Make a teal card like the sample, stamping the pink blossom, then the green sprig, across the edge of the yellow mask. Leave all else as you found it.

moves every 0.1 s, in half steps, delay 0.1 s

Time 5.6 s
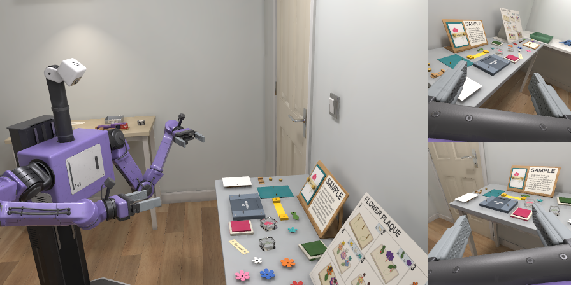C518 R441639535583507555556487418094e316616485 L470638671555507417417500445094e402697675

hold
R500496500 L500496500
R500486500e500486500 L500486500e500486500
R500472500e500472500 L500472500e500472500
R500458500e500458500 L500456500e500458500
R500446500e499450502 L499446502e503450502
R500440500e497444501 L500440500e508446503
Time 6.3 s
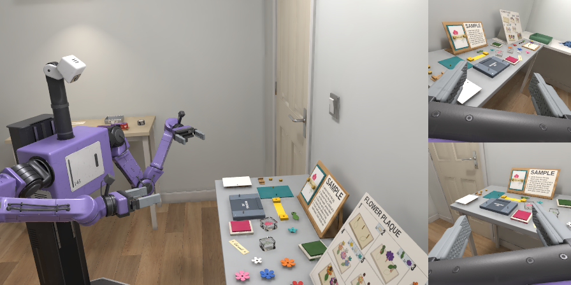C518 R441634535583507555556487418094e316610485 L470633671555507417417500445094e403691675

R500442500e499446502 L500444500e504448501
R499446502e499448502 L500448500e502450501
R499450502e500450500 L500450500e500450500
R500450500e500450500 L500450500e500450500
R500450500e500450500 L500450500e500450500
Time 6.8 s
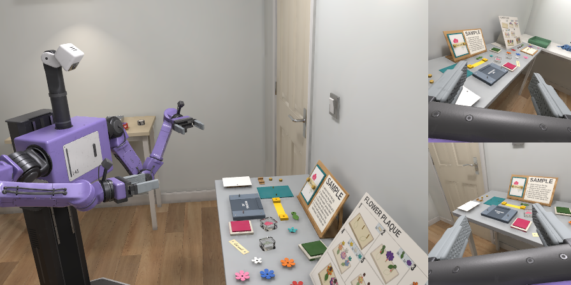C518 R441622535583507555556487418094e316598485 L470620671555507417417500445094e404679675

R500450500e500452500 L500450500e500450500
R500452500e500452500 L500450500e498450499
R498452499e500450500 L500450500e498450499
R498450499e500448500 L500450500e498450499
R500448500e500448500 L500450500e500450500
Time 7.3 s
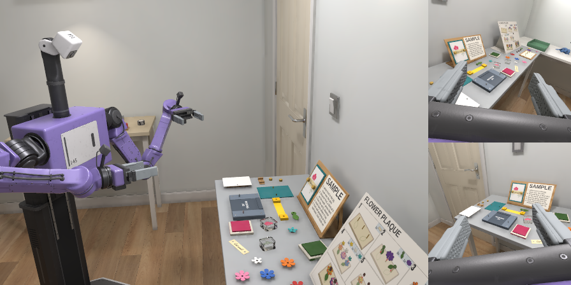C518 R441611535583507555556487418094e315587485 L470609671555507417417500445094e403668675

R500452500e500452500 L500452500e498452499
R500460500e501456498 L500462500e492454497
R500474500e501468498 L500474500e489466495
hold
hold
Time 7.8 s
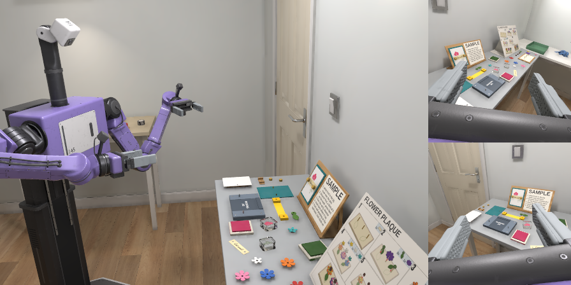C518 R441602535583507555556487418094e316578485 L470601671555507417417500445094e402659675

hold
hold
hold
hold
R500500500
R503506499496502502500
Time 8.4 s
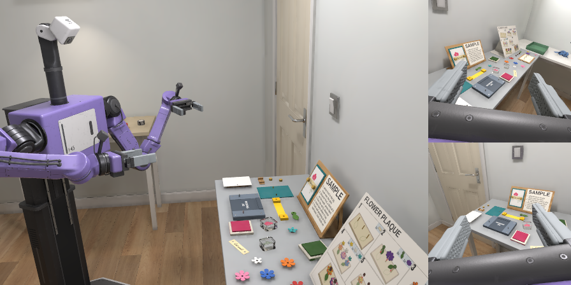C518 R441602535583507555556487418094e316579485 L470600671555507417417500445094e402659675

R510516500491504506500
R520528499486506510500
R530542499478510514500e536486501
R538554497471512517500
R546562497464516517500 L500500500
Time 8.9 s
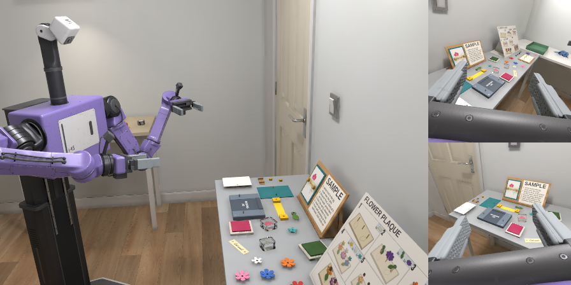C518 R445609535585520549553481417094e321576485 L470600671555507417417500445094e402659675

R552566499460518516500
R559564507456520514500e580486507
R564560513456522511500e591486512
R569550523456524504500e602496517
R570538539461526497500e611510523
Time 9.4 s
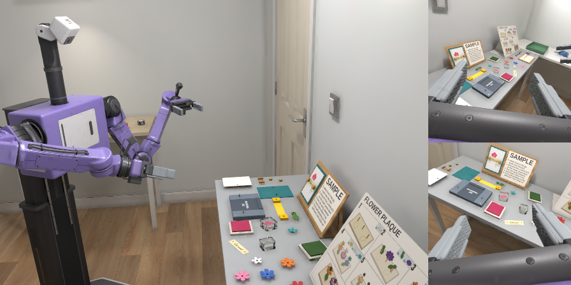C518 R458623537588540526543459420094e339573487 L470600671555507417417500445094e402659675

R569522555466526489500e615522531
R565510572475526483500e614536535
R557500583486528478500e615546545
R546496588500534478500e606564547
R532500580517540483500e597580553
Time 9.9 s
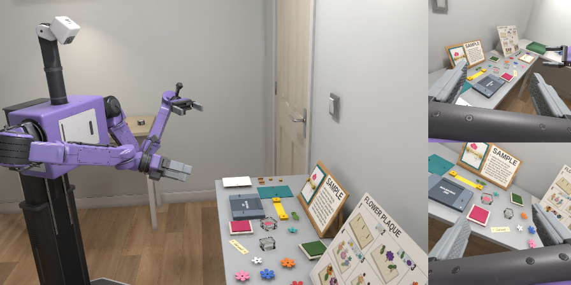C518 R472626552595532501520442421094e364580495 L470600671555507417417500445094e402659675

R515510566532546488500e581592551
R500524549543552494500e566598553
R487536537549554500500e553598554
R476546527551554506500e541590553
R468550524551552511500e529586549
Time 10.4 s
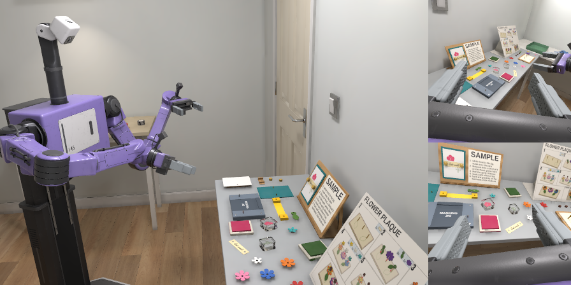C518 R472631563591534474485469406094e379601507 L470601671555507417417500445094e402659675

R464552524548548511500e522578549
R462550523542544512500e515570545
R465546519537538513500e510558541
R469538517530530513500e506546533
R476528513522522510500e503534524
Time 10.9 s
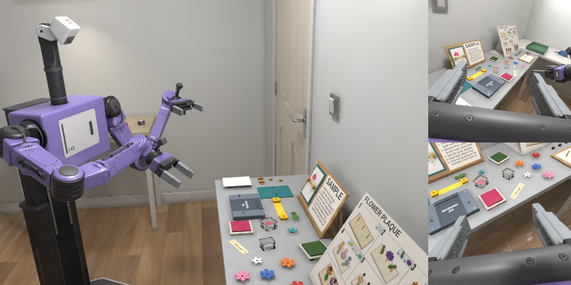C518 R465641568575553461457496410094e382616516 L470600671555507417417500445094e402659675

R484518509514514505500
R492510504
R497504501502502501500
hold
hold
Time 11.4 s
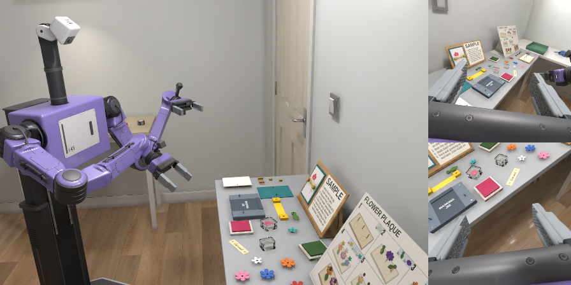C518 R463644569571557460451500413094e382618518 L470600671555507417417500445094e402659675

R500498500500500500500 L506510492500494500500
L511520491502488501500
L526524515501472503500
L539520556501458506500
L551512601501442506500
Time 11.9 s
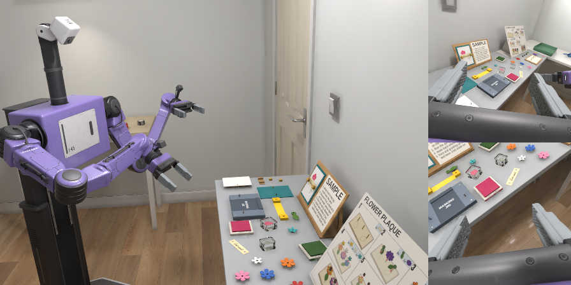C518 R463644569571557460451500413094e382618518 L474604673566508425425499434094e400660671

L558506630503436507500
R500500500 L560502646503430507500
L559500650502430508500
L557500649503428507500
L554500650504428508500
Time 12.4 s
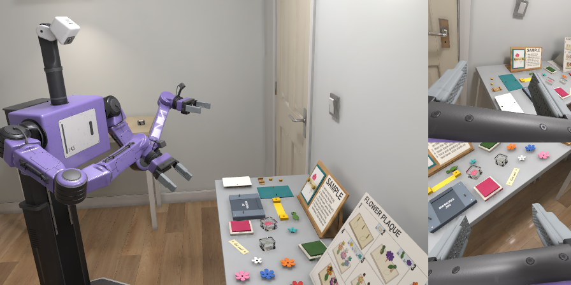C518 R463644569571557460451500413094e382618518 L486605704593513467467497406094e406658672

L553500651504428508500
L551500652503428507500
L548500652503430507500
L542502646503434507500
L534506630503444507500
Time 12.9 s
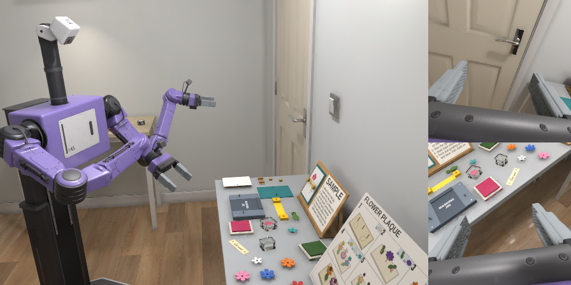C518 R463644569572557460451500413094e382618518 L497605737597519518518499402094e416652672

L524508606502458504500
L512508567501474503500
hold
hold
hold
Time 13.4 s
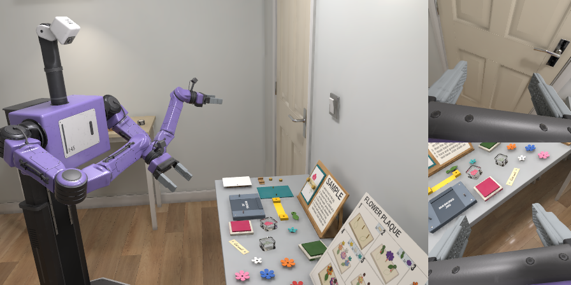C518 R463644569571557460451500413094e382618518 L500607751591521536537500407094e421648673

hold
hold
L501498503
L497496508497500498500
L493492517492498494500
L486490527486496488500
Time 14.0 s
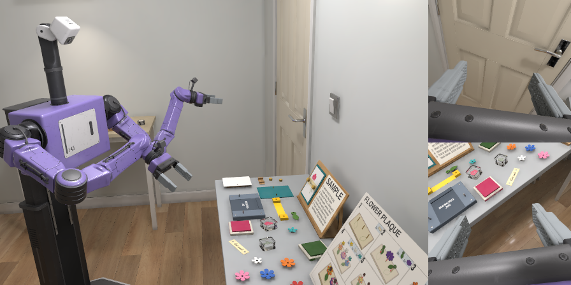C518 R463644569571557460451500413094e382618518 L500606752591521536537499407094e422647673

L481486538481492485500e521480498
L474484548476492481500e528472498
L471482556472490478500e534466500
L465484561465490473500e537462503
L461488568458488469500e538456505
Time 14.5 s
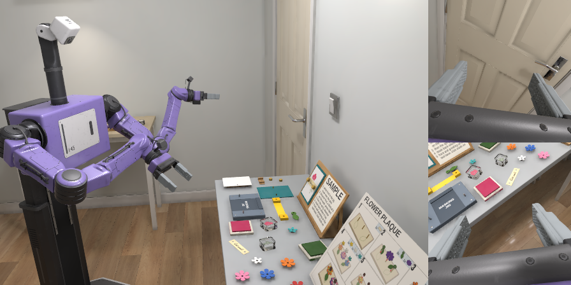C518 R463644569571557460451500413094e382618518 L495603761591515538541478411094e428641673

L454492573455488464500e540448506
L449500577449488457500e541442507
L446508574444488454500e543436508
L443518572439490448500e542430510
L444530566435490443500e541422511
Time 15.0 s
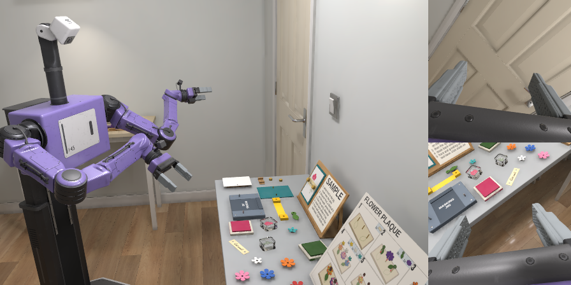C518 R463644569571557460451500413094e382618518 L484603778590502543534436431094e437628675

L448542561431492435500e537416513
L456554550427492430500e533414516
L463562535423494422500e529406518
L474570521420494418500e524402522
L491576503418496411500e518394523
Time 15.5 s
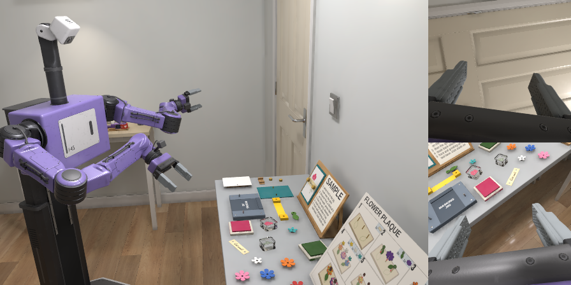C518 R463644569572557460451500413094e382618518 L474614789583480553490403479094e444609679

L507578486415498405500e509396528
L527574468414498399500e501394530
L543568449413496394500e493392534
L558562433408494390500e485396539
L571556418402494386500e473396549
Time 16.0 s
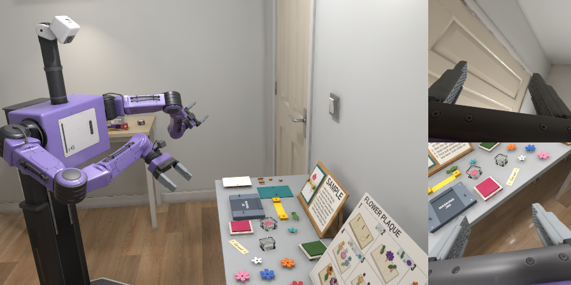C518 R463644569571557460451500413094e382618518 L478630783558465574424444533094e444586686

L585554406391494383500e462406566
L598554390381498381500e450422582
L616554371373506385500e443444592
L634544345374520393500e443472592
L651530313384538407500e453502582
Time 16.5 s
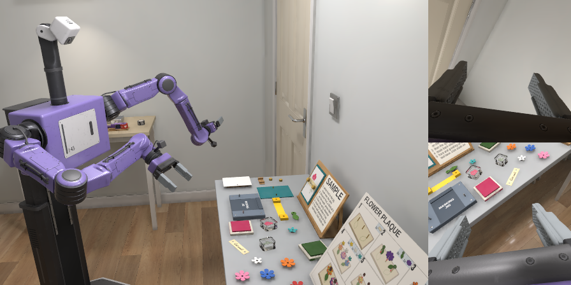C518 R463644569571557460451500413094e382618518 L499643760537501593423556530094e434571703

L655518276401558422500e467524562
L642514238420580440500e483540542
L612518201439598455500e498552523
L568524170452612467500e506560512
L517524156459618474500e507562507
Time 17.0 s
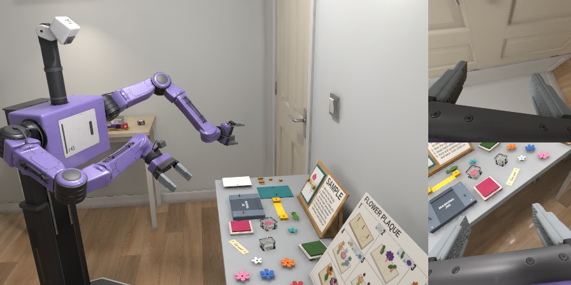C518 R463644569571557460451500413094e382618518 L530646706583524551471596501094e431579711

L466516160463616479500e505564506
L425500183461606483500e505568506
L401486225458590488500e503564507
Re500496500 L393474275452570496500e499556504
Re501500498 L399470326449548506500e499552502
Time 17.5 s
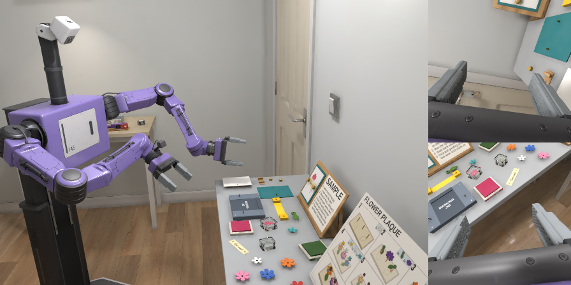C518 R463644569571557460451500413094e382618518 L521645638596512473484598486094e433592711

L414468368443526519500e499548497
L430476405440508531500e499542497
L440488432440494541500e502542490
L448498452444486549500e501536491
L452506464448482554500e500534493
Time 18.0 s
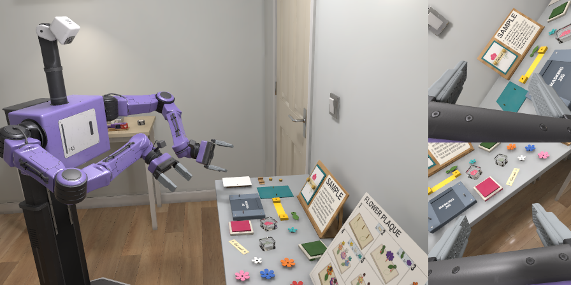C518 R463644569572557460451500413094e382618518 L506639613590512458465578448094e433601710

L452512471452480555500e500532493
L451514476458480554500e499530494
L449516479464482553500e498528492
L449514482469486549500e495526497
L450514485472488544500e495524497
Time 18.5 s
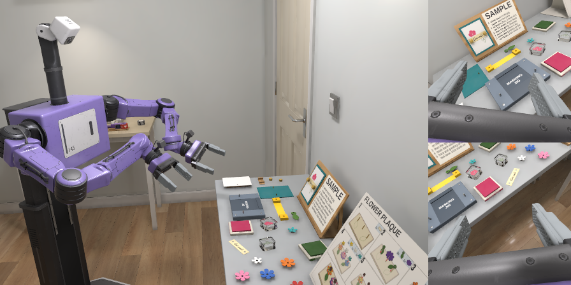C518 R463644569571557460451500413094e382618518 L495641607586535463451537421094e433607709

L453510487477490540500e494522501
L456510489481490535500e497518498
L461506490484492530500e497516498
L465506490487494525500e497514498
L471504492490496522500e497512498
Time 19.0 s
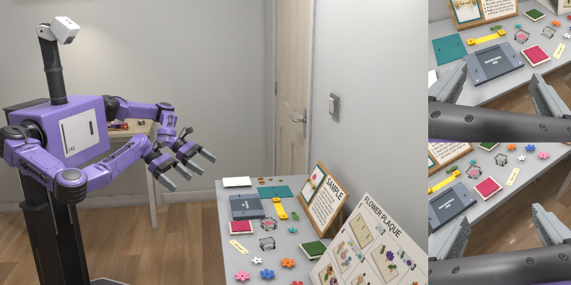C518 R463644569571557460451500413094e382618518 L485643605577552462451509413094e432611709

L479502495491498516500
L488500496496498509500
hold
L498500499
L500500500500500500500
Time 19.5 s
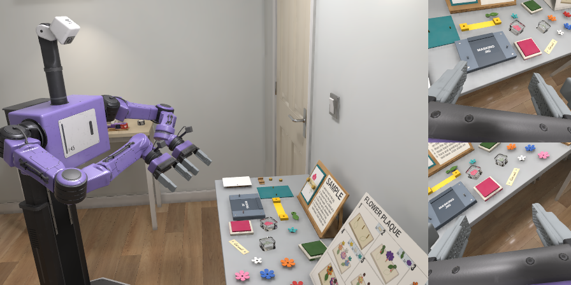C518 R463644569571557460451500413094e382618518 L481644604572557461452500412094e431612708

hold
hold
B502500502
B510500511
B524501527
L504504501 B539502545
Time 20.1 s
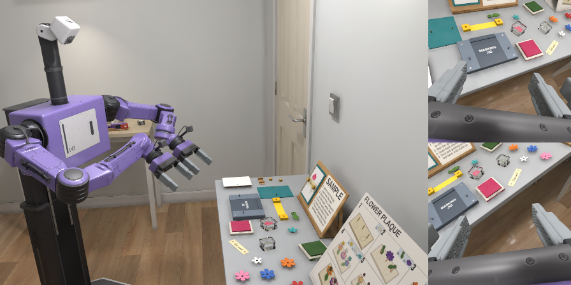C518 R467643572573557463454500411094e389618518 L485643607574557463455501411094e432612710

R510506502 B551503558
L509506504 B558503565
B561504568
B559504568
B554503561
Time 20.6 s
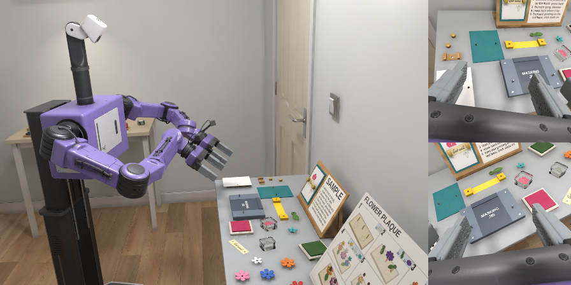C518 R504644596579557480476500403094e439618526 L512644635580557481477500403094e436612722

B544502549
B531501535
L495498497 B516501519
R492494497 B503500512
B494500522
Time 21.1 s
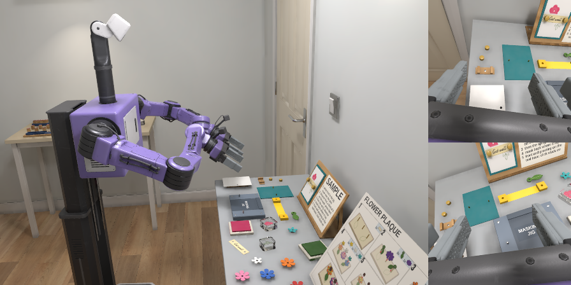C518 R519644611581558489487500401094e462618533 L523644650581558490488500401094e437612728

R494496498 B489500541
L498498503 B488500553
B489500553
R501500503 B492500540
B496500520
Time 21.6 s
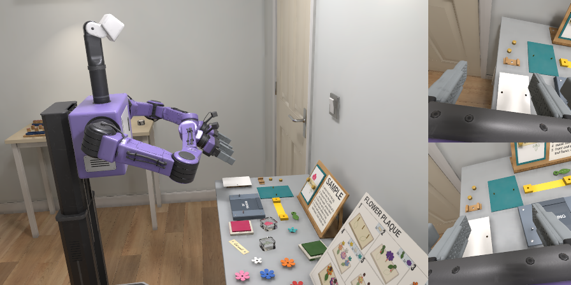C518 R510644632582557502503500400094e468618547 L509644672582557503504500400094e412612736

hold
R505502493 L505502493
hold
hold
hold
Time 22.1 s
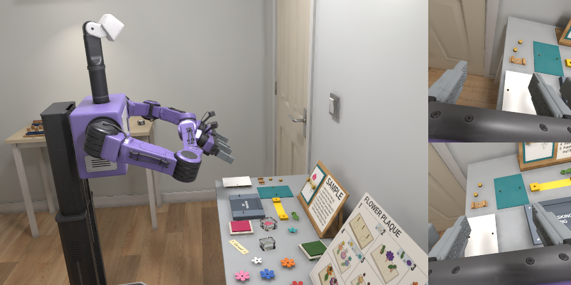C518 R511644633582557503504500400094e468618547 L508644672582557504504500400094e411612736

hold
hold
hold
hold
hold
R500522500500500500460 L501522498500500500460
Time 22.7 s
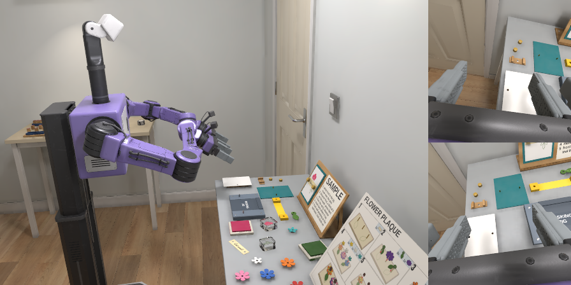C518 R510644632582557503504500400094e468618547 L508644672582557504504500400094e411612736

R502546501500500500460 L504546498500500500460
R503574502500500500460 L505572496500500500460
R505582503500500500465 L507582497500500500472
R503582502 L505582496
R502570501 L505570496
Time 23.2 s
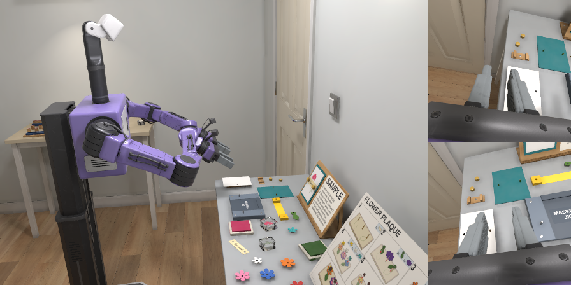C518 R511656633582558503503500400026e465625548 L509656671582557504504500400025e412617734

R500546500 L502544497
L499522497500502500500
L500504500
hold
hold
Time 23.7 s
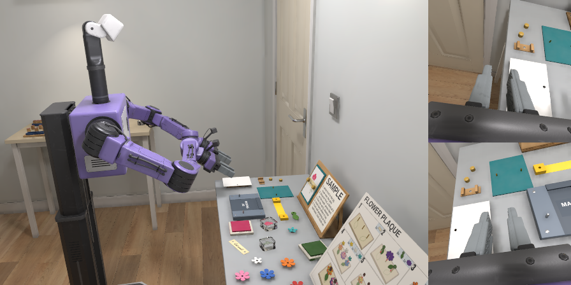C518 R511664633582557503503500400026e464627548 L510664671582557503504500400025e412619733

hold
hold
R512516501 L510516500
R523536502e488522504 L522534500e507524486
R535556502e481532506 L534556500
R538564502 L539564500
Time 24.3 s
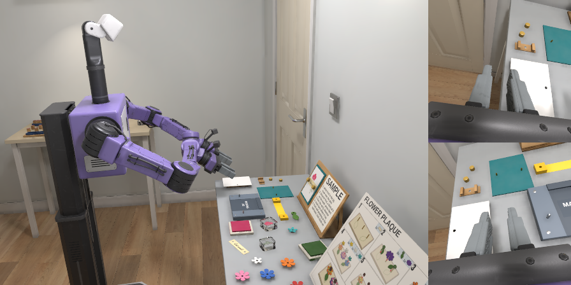C518 R514668633582557503503500400026e462630549 L512667671582557503504500400025e413622731

R532558500 L532560500
R519548501 L520548499
R508534503 L508532496498500499500
R502522508 L501522491
R500512510 L501512488
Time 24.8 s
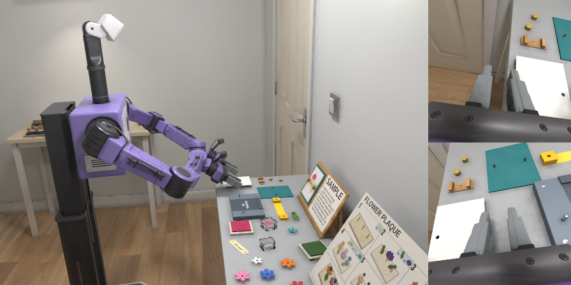C518 R519679634582557503503500400026e459634551 L518679671582557503504500400025e415627727

R499506512 L501506488
R500502507
R498500506 L498500492
hold
hold
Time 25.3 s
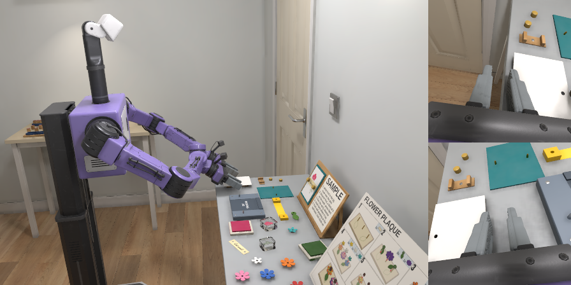C518 R519680635582557502503500400025e459634552 L518680670582557504504500400025e416628726

R498490506 L500490493
R499476504 L498476492
R499456502 L498456489
R498444492 L498446479
R499448470 L500450458
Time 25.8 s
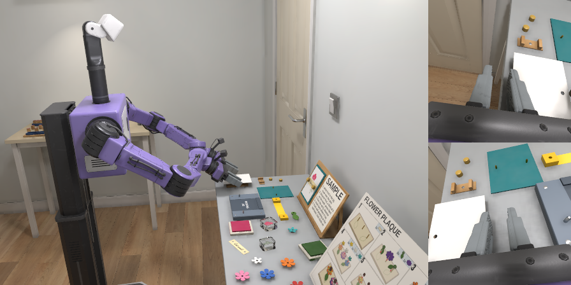C518 R519674634582558502503499400025e461632551 L518674669582557504505500400024e417625727

R499462446e504488437 L500462434
R500478420e494496413 L501480408e544520455
R500492402 L499492390e551528440
R500498391 L498498380e555530428
R500500388501498498500 L498498377e556526422
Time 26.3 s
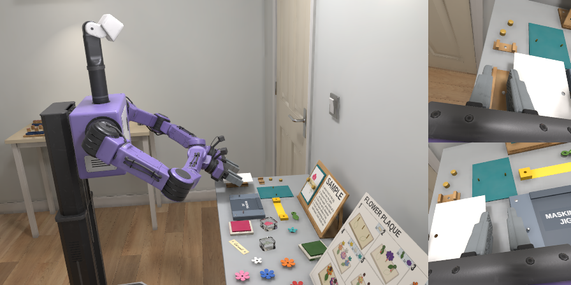C518 R519670616582558502503499400025e460630533 L518670652582557504505500400025e426629718

R499500390 L499498378e555522417
R499500390 L499500378e552520412
R500498391 L499500378e548516409
R500500391 L497500378e543512406
R499504397 L497502386e535512407
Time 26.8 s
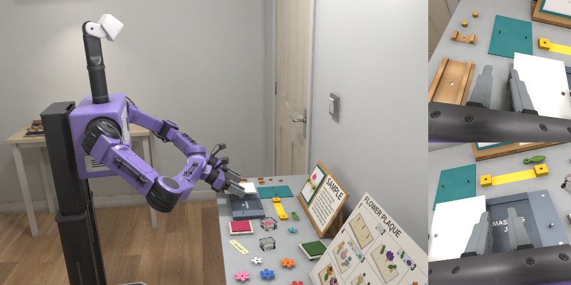C518 R520670591582557502503499400025e451626510 L519670626582557504505500400024e437632699

R499508407 L496508397
R498516433502498501500 L496516422
R499520460 L498520447497500501500
R500516483 L498516472
R499508497
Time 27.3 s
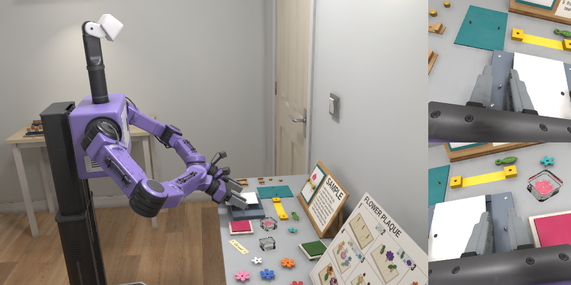C518 R520674576582558503504499400025e444622500 L519673611582557505505500400025e441634686

hold
hold
hold
R498504503 L497506493
R498510503 L498512492
R498516503 L498516492500502500500
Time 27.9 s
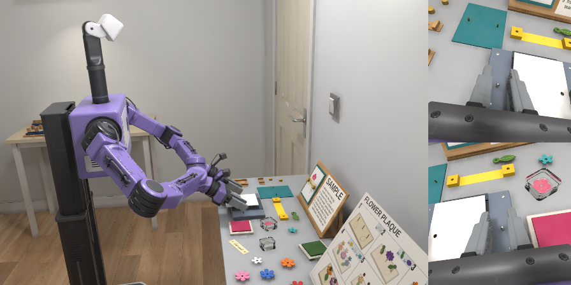C518 R520674576582558503504499400025e443622500 L518674611582557504505500400025e440635685

R498516503 L500516493
R499514504 L500514493
R501510506 L499512494
R501506506 L499506494
hold
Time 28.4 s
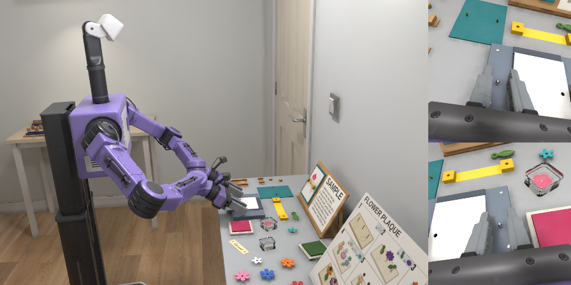C518 R520678576582558502504499400025e443623500 L519678611582557505505501400025e440636684

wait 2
R498498503 L499500497
R499498502 L498500499
R498498499 L499500502
hold
R499500502 L498500499
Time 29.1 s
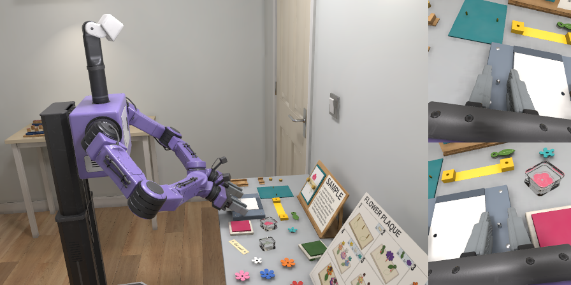C518 R520678575582558503504500400026e443623500 L519678611582557504505500400025e440636685

R501500506 L499500494
R500500507
R499498504
R499496502 L498498499
R498492499 L499492502
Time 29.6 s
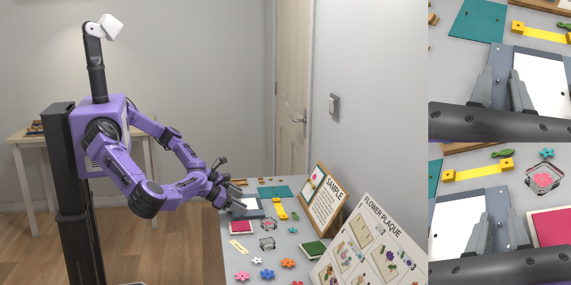C518 R520678575582558503504499400025e443623500 L519678611582557504505500400025e440636684

R495482497 L495484504
R492472494 L491472506
R480460494 L478462507
R469452496 L468452504
R459450496 L460450501e502488521
